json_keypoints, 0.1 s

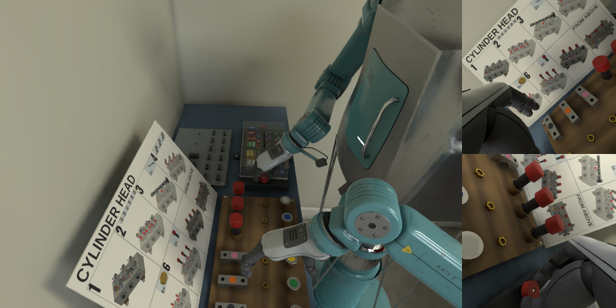R 323 -78 36, 11 -27 -96, 92 39 0, 12, tips 16 29 124, 15 69 126, 6 44 74. L 306 274 147, -3 0 -100, -100 0 3, 96, tips 15 12 123, 21 -106 124, 4 -106 125. Base. Camera 374 547 647, 6 -76 -64, -100 -8 0
{"right": {"points": [309.7, -46.5, 150.7, 308.5, -84.7, 35.9, 337.9, -72.1, 35.8], "thumb": [16.1, 29.4, 123.7], "index": [15.1, 69.0, 125.8], "middle": [6.0, 43.8, 74.3]}, "left": {"points": [309.1, 274.1, 267.0, 247.8, 274.2, 148.6, 363.7, 274.2, 145.4], "thumb": [15.1, 12.0, 123.1], "index": [21.2, -105.7, 124.2], "middle": [4.1, -106.2, 125.3]}, "base": [0.0, 0.0, 0.000]}

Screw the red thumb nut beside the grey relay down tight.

{"right": {"points": [311.8, -45.1, 150.7, 311.6, -82.8, 35.8, 339.7, -70.7, 35.8], "thumb": [15.1, 26.4, 124.7], "index": [15.1, 62.0, 125.8], "middle": [5.8, 43.8, 73.8]}, "left": {"points": [309.6, 274.4, 266.7, 248.2, 274.4, 148.4, 364.2, 274.4, 145.1]}}
